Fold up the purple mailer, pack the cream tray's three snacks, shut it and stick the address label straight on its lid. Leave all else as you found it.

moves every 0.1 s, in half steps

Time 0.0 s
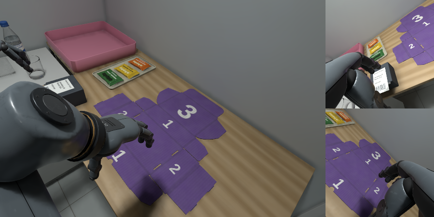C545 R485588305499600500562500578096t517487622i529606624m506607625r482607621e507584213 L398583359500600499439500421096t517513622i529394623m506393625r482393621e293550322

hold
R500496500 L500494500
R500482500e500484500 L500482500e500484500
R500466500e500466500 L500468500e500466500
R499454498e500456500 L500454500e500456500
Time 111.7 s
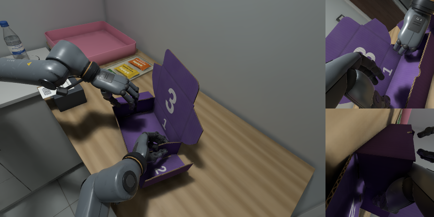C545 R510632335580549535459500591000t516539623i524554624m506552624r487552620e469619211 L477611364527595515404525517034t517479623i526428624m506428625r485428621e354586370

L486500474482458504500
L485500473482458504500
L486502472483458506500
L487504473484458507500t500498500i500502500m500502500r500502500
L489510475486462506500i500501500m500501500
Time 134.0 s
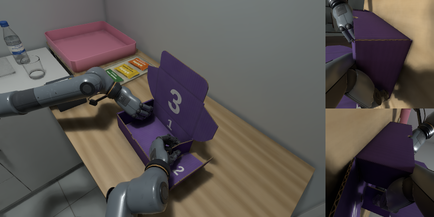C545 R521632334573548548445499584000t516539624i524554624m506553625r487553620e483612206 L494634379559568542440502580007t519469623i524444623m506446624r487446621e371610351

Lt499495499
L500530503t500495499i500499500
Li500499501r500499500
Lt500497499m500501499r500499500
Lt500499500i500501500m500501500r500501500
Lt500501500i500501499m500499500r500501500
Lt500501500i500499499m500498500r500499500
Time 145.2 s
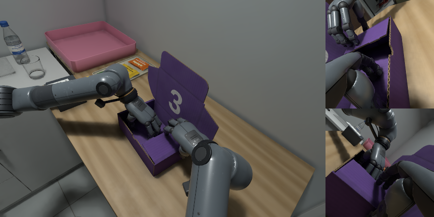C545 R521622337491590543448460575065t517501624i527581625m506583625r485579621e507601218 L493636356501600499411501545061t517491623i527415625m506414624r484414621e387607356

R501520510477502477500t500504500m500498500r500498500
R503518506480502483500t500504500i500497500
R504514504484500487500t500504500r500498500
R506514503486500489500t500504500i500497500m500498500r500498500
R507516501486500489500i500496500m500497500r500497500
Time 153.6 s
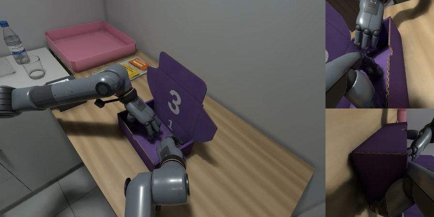C545 R525635334559568543443498582020t517527623i525563625m506563624r486565621e496606208 L492636356501600499411501545061t516491623i527414625m506414624r484414621e387607356

R508522497504500496500t500494500i501508500m500508500r499507500
R508514497504500499500t500493500
R508504497504500499500t500496500
R508494497506500500500m500502500
R508486497506498503500t500495500i501506500m500506500r499506500
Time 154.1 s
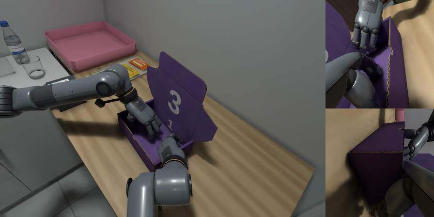C545 R526634333557570543443495582034t517521623i526572625m506572624r485572621e497605207 L493636356500600498411501545061t516491623i527414624m506414624r484414621e387607356

R504474499503498508500t500494500i501507500m500507500r499507500
R497446497496498516500
R492420491490498524500r500502500
R489408489486496528500
R489412491486496525500e549454513
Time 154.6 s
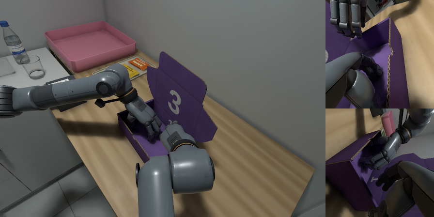C545 R524616330542582539443490582046t517516623i526578625m506578624r485579621e508595206 L493636356500600498411501545061t516492623i527415624m506414624r484414621e387607356

R493444496490498516500
hold
R501500501
hold
R503498503501502504500
R506486500501508518500
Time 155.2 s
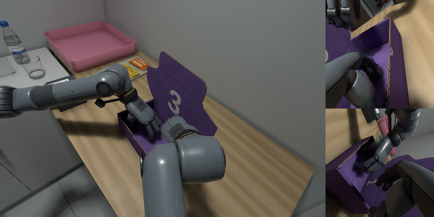C545 R523611330537585537444489582046t517516623i526578625m506578624r485579621e511592208 L493636356500600498411501545061t516491623i527415624m506414624r484414621e387607357

R508474497504516533500
R511468494506520540500
R511466494504520541500
R510468496504520541500
R511468497504520541500
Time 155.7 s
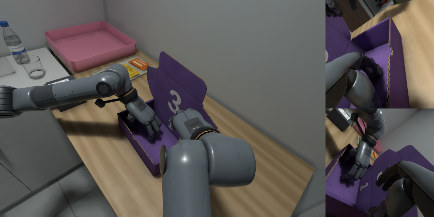C545 R524602328512592537466469589046t517516623i526578625m506578624r485579621e510592207 L493636356500600498411501545061t516491623i527415624m506414624r484414621e387607357

R511468494504520541500
R511468494504520541500
R510468496504520541500
R510468496504520541500
R511470494504520541500
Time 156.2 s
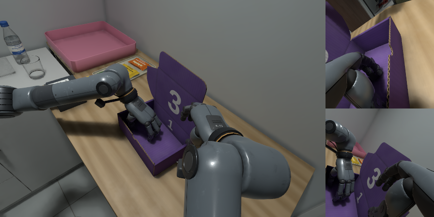C545 R526592326483589541499458591046t517516623i526578625m506578624r485579621e509595207 L493636356500600498411501545061t516491623i527415624m506414624r484414621e387607357

R513472496506520540500
R513472499504520538500
R514474500503520540500
R516478501506520540500
R518480504506520540500
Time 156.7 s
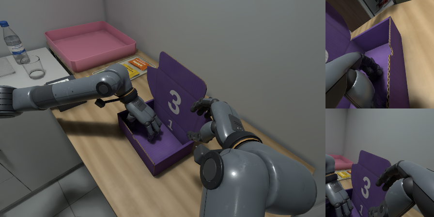C545 R528584326460576551532459586046t517516623i526578625m506578624r485579621e506598207 L493636356500600498411501545061t516491623i527415624m506414624r484414621e387607357

R520482509504520538500
R521482510504520538500
R521486513506520540500
R524488516506518540500
R525490517504518538500
